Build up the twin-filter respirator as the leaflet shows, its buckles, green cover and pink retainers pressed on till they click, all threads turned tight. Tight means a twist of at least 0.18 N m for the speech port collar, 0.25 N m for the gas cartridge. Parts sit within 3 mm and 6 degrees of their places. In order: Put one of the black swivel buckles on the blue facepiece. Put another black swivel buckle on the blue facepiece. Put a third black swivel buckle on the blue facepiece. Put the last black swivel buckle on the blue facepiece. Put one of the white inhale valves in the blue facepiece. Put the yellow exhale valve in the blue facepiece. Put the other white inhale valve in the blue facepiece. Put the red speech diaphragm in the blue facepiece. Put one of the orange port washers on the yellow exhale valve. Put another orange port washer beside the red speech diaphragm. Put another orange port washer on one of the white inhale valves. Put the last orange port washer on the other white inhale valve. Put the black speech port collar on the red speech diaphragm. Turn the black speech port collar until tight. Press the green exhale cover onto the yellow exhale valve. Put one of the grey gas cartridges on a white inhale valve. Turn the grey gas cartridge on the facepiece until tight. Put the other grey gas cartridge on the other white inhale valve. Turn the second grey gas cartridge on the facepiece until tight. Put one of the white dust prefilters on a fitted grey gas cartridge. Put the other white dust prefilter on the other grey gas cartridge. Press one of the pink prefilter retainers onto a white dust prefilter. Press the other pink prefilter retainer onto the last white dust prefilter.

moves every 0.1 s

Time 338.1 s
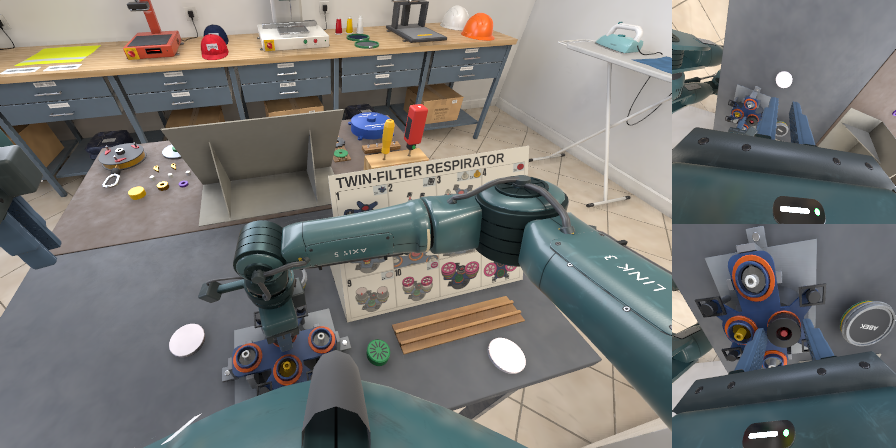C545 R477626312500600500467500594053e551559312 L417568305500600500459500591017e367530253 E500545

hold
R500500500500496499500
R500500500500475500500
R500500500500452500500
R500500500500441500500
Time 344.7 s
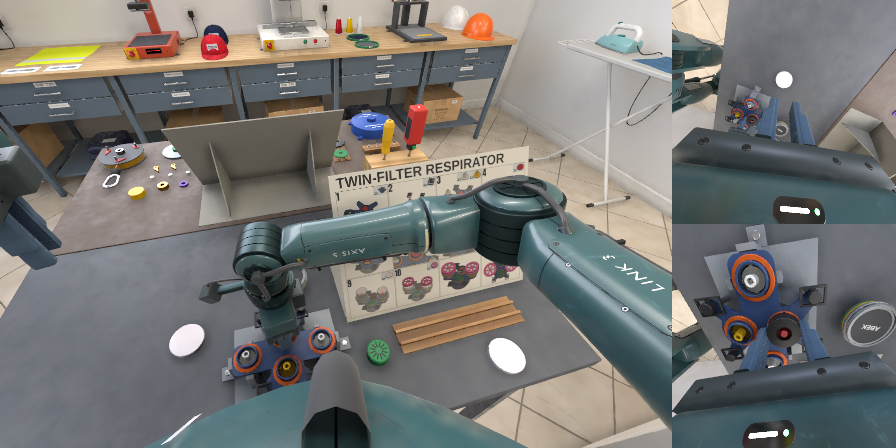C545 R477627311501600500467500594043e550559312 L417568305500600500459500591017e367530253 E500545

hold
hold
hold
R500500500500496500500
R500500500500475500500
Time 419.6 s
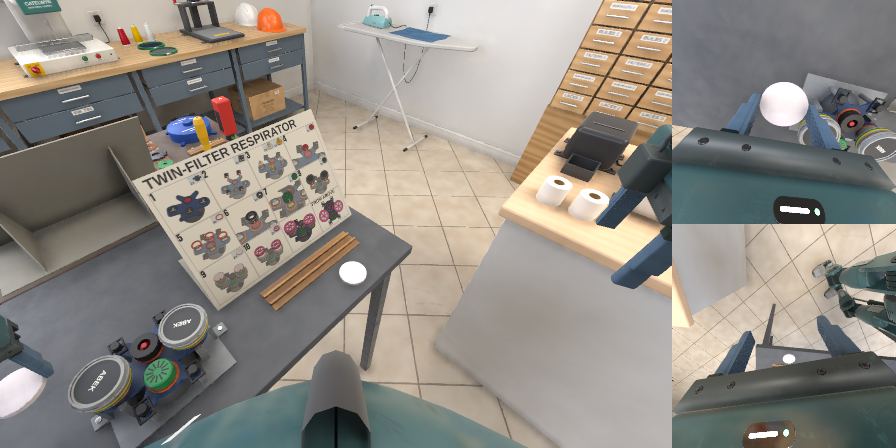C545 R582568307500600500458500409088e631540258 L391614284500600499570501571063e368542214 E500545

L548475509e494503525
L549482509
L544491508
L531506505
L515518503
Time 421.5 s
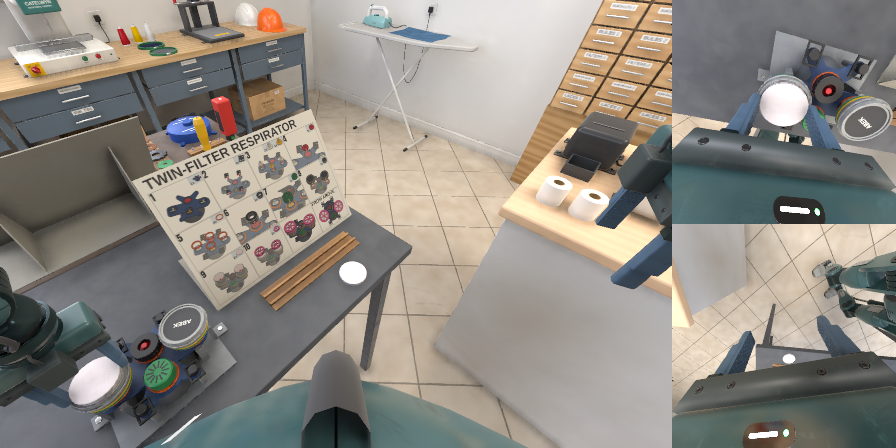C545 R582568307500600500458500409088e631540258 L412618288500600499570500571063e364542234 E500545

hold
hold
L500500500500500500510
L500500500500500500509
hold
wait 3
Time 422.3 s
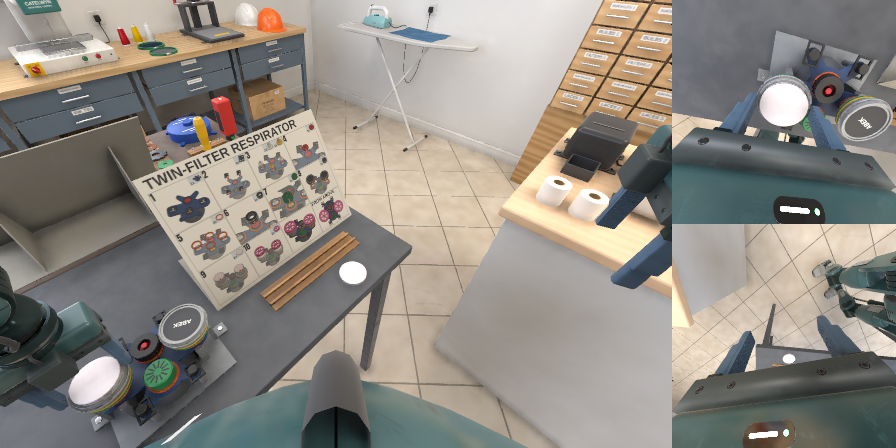C545 R582568307500600500458499409088e631540258 L412618288500600499570500571072e364542234 E500545

L501492500
L503484502500500500510
L516482510
L530486520
L544493530
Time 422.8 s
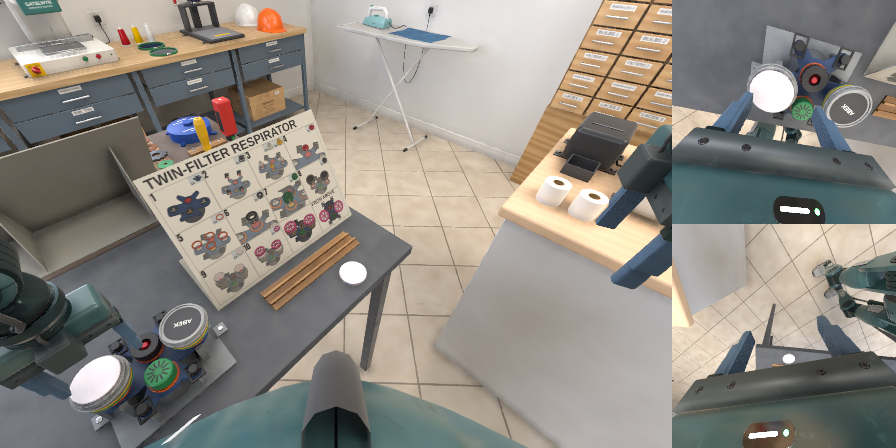C545 R582568308500600500458500409088e631540258 L418611292500600499570500571082e365541242 E500545

L551499534
L554503536501500500500e524497581
L554505535e532496575
L554505535
L554505535
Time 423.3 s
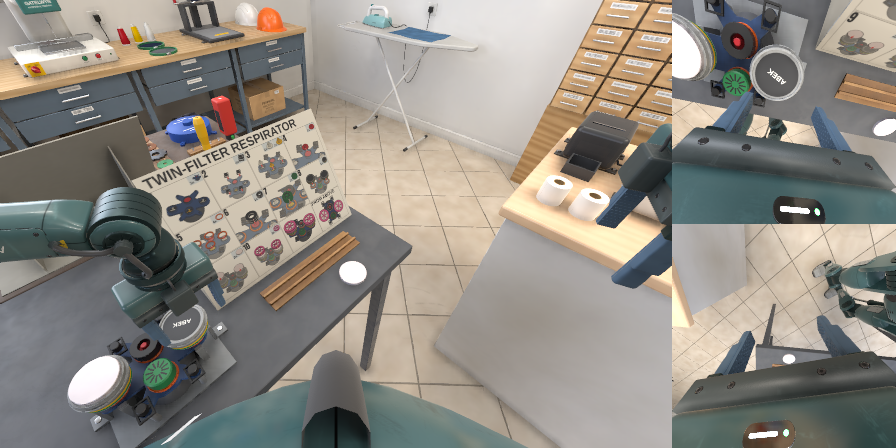C545 R582567307500600500458500409088e631540258 L445612310499600499570501572082e378540281 E500545

L554506535
L553506535
L554506535
L554505535
L554506535e555506529
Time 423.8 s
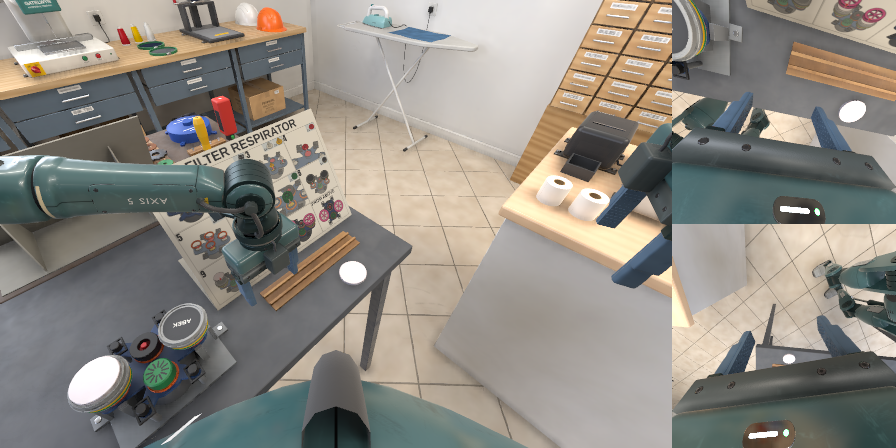C545 R582567307500600500458500409088e631540258 L474616328499600499570501572082e405544305 E500545

L552506535e557505524
L553508536
L552510535500500499500
L550515533
L543520530
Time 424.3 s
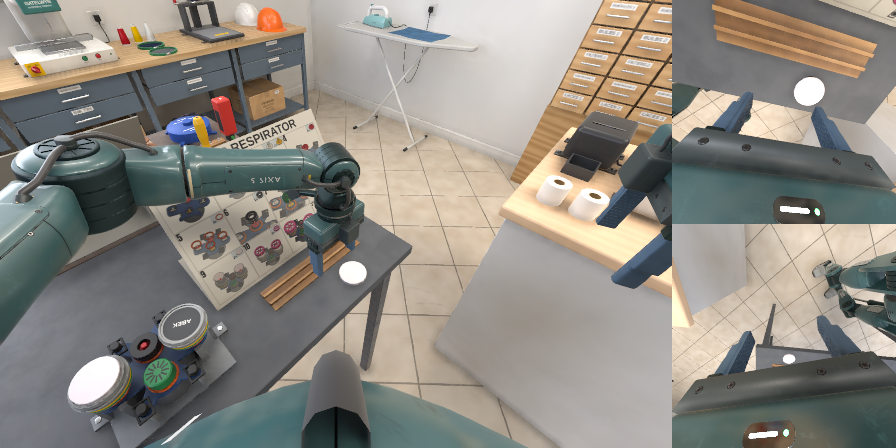C545 R582567307500600500458500409088e631540258 L502621346500600499569501572082e436549314 E500545

L530525521
L517526513
L505521507
L501515503
L499508501
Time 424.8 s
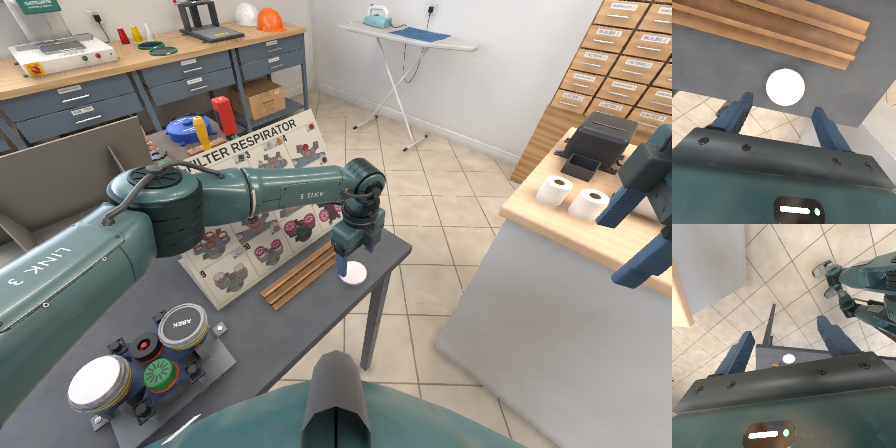C545 R582567307500600500458500409088e631540258 L511632352500600499570501572082e451556312 E500545

hold
hold
hold
hold
L498510502
L496519504
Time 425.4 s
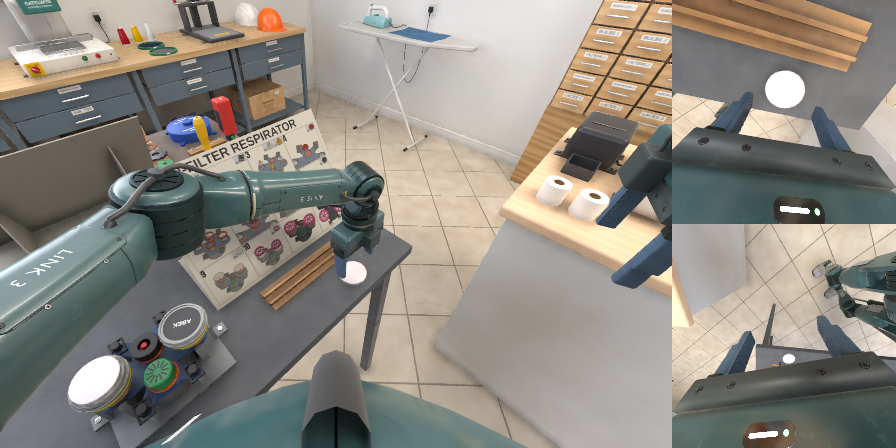C545 R582567307500600500458500409088e631540258 L510634353500600500570500572082e451557312 E500545

L496522503
L498519502
L500515500
L500511500
L500506500
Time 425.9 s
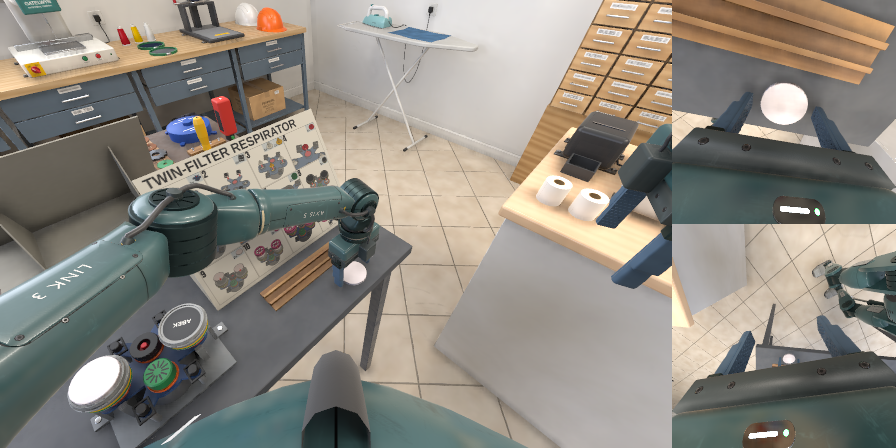C545 R582567307500600500458499409088e631540258 L509643353500600499570500572082e454562310 E500545

hold
hold
L500500500500500500479
hold
hold
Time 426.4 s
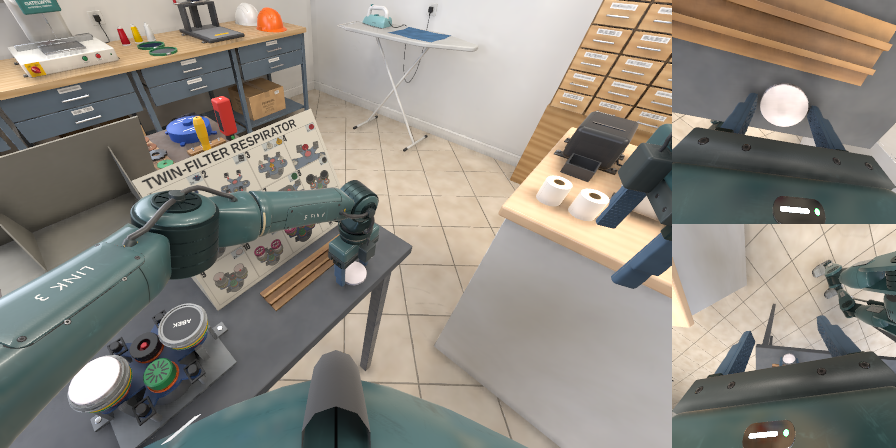C545 R582567307500600500458499409088e631540258 L509643354500600499570500572066e454563310 E500545

hold
hold
hold
L500500500500500500497
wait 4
L500492500
L497483498
L487476493
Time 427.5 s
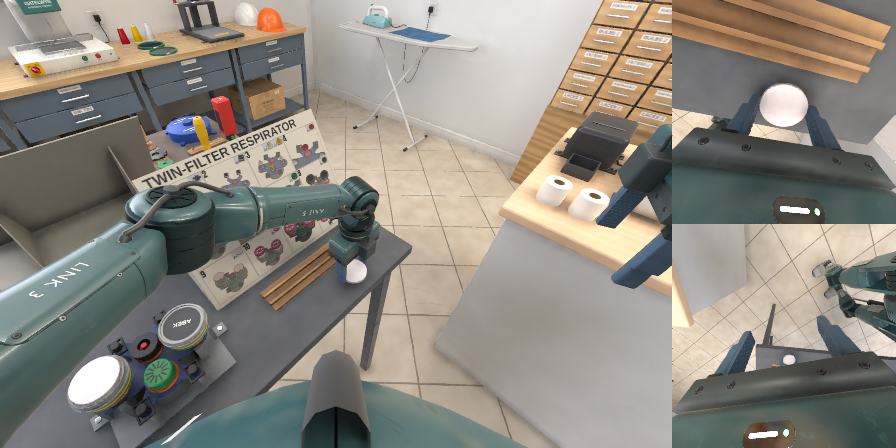C545 R582567307500600500458499409088e631540258 L509640353500600499570500572064e452561311 E500545

L474474486
L461474479
L454476473
L449478470
L449480470
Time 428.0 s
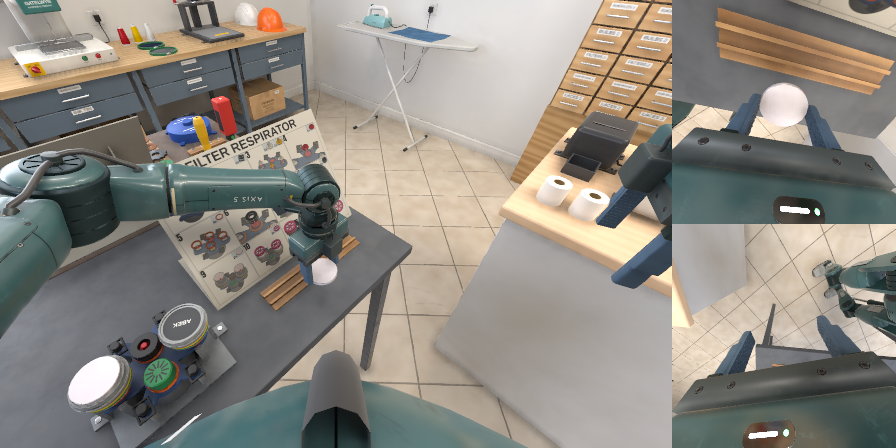C545 R582567307499600500458499409088e631540258 L489627342500600500570500572064e424551312 E500545

L448481470
L448482470
L449482470
L448481469e450484468
L448481470e452484463
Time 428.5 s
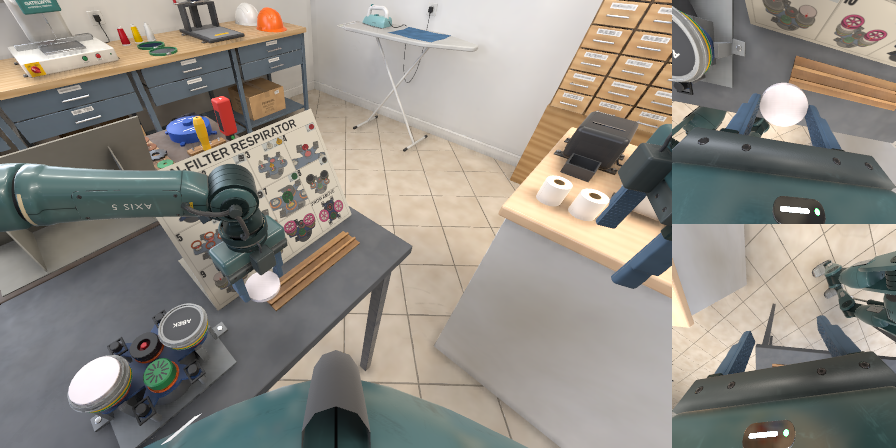C545 R582567307499600500458499409088e631540258 L463617326501600500570500572064e395543299 E500545

L447481470
L449484471
L452488472500500501500
L463498478
L474507485
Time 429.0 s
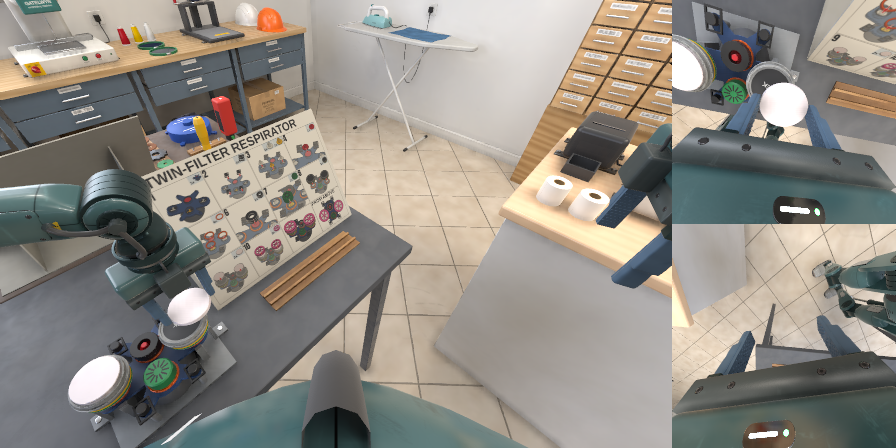C545 R582567307500600500458499409088e631540258 L438610312500600500570499572064e375539275 E500545

L486512492
L495512497
L500508500
hold
L500500500
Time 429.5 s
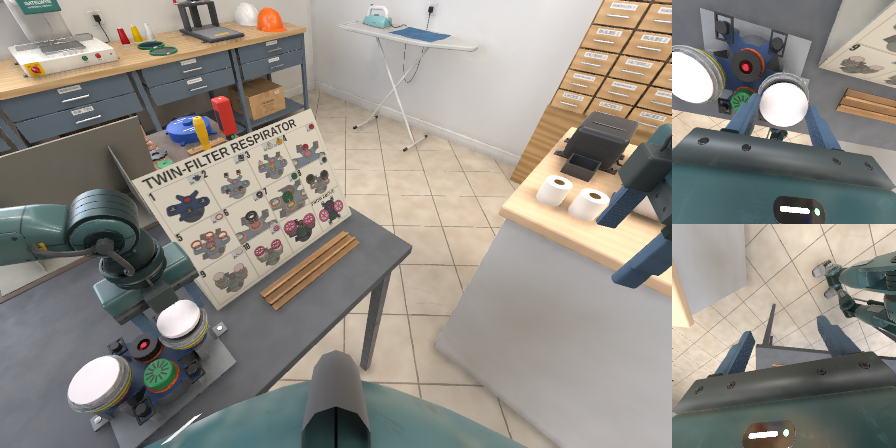C545 R582567307500600500458499409088e631540258 L435614310500600500570500572064e373541272 E500545

hold
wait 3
L499504500
L499508500
L499509500
L500507501
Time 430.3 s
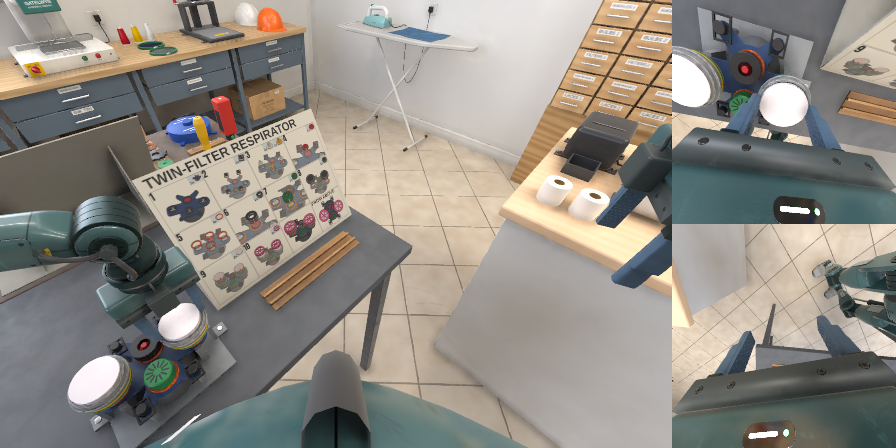C545 R582567307500600500458499409088e631540258 L434617310500600500570500572064e373542272 E500545

hold
hold
hold
L500501500500500500509
hold
hold
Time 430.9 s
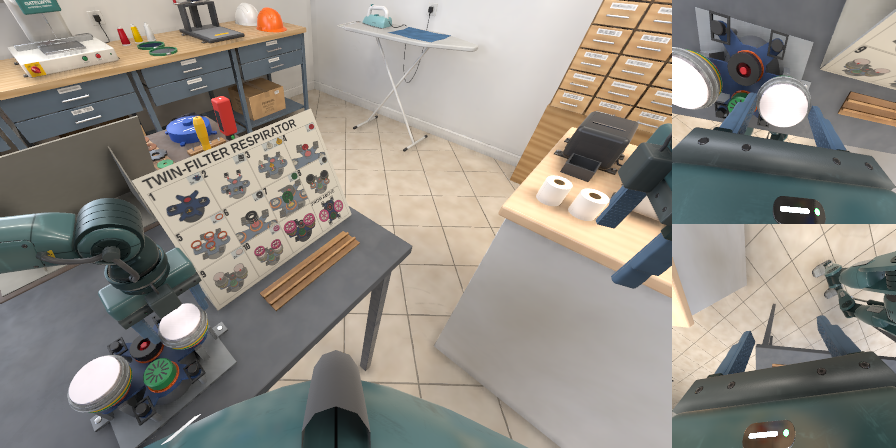C545 R582567307500600500458499409088e631540258 L434618310500600500570500572073e373542272 E500545

hold
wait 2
L500492499
L499485498500500500523
L492478494500499500500
L483476488500498500500
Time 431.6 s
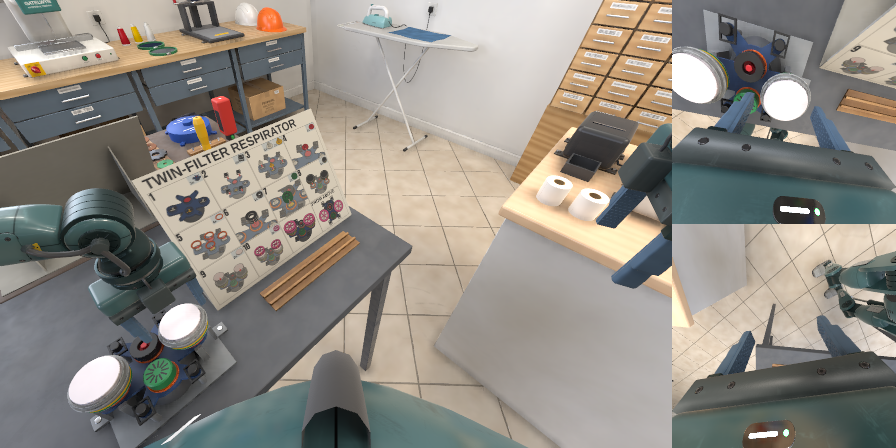C545 R582567307500600500458499409088e631540258 L433612309500600500569500572084e371541269 E500545

L472480480500497500500
L463486473500496500500
L458490470499496500500
L458491470499496500500
L459492471499496500500
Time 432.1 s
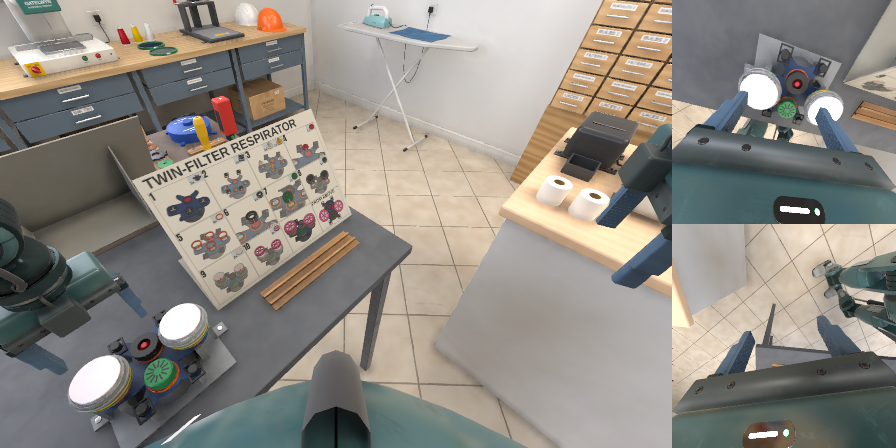C545 R582567307500600500458499409088e631540258 L414604296500600500564500577096e365541241 E500545

L462493472500496500500e504508440
L469494477500496500500
L478495483
L487497491499498501500
hold
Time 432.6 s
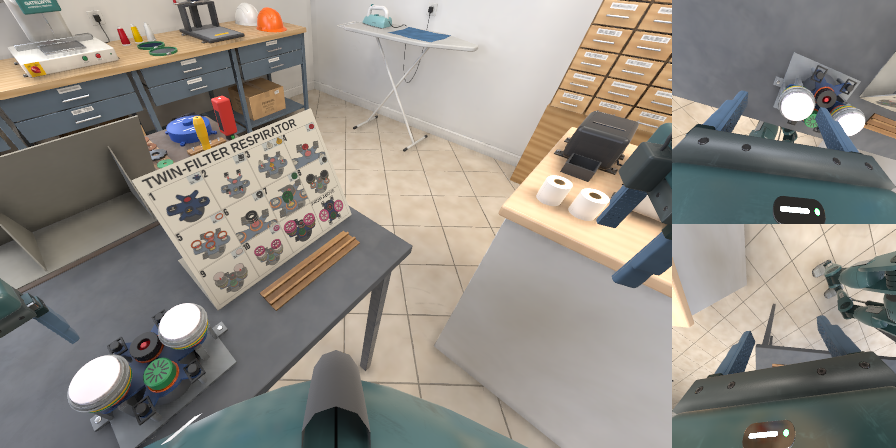C545 R582567307500600500458499409088e631540258 L400601286500600500560500580096e367543219 E500545

hold
hold
B501500499
B505499491
B512496477
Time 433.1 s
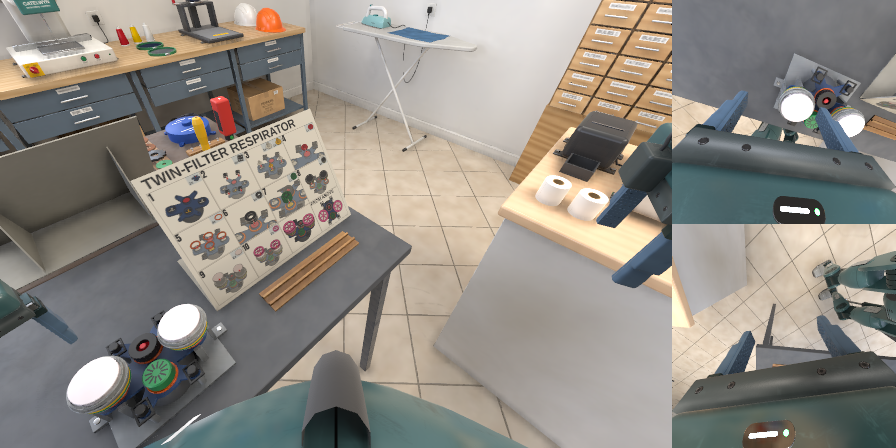C545 R582567308500600500458500409088e631540258 L400601286500600499560501580096e367543219 E500545

B520493460
L501500501 B528490445
B534489435
B536488431
B536487430
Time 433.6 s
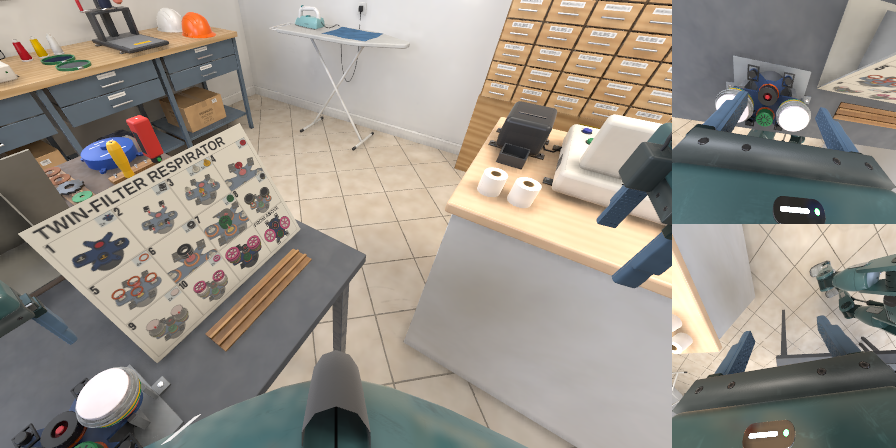C545 R582567307500600500458500409088e631540258 L400601285500600499560501580096e367543219 E500545

B533488435
B530490442
B523493455
B515495471
B506498487
